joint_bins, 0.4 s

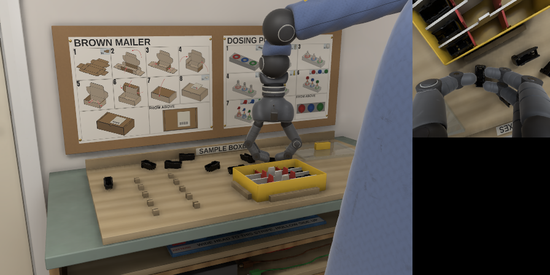R joints 122 33 -118 113 -71 21 112, 707 -155 42, -1 1 -100, 58 81 0, 14, tips 0 -21 159, 15 15 160, -15 15 160. Torso joints 482. Base. Camera -125 426 364, 88 -41 -25, -42 -91 -1

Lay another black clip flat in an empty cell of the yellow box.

133 128 128 127 128 133 89 0 128 128 128 128 128 128 128 128 128 128 128 128 128
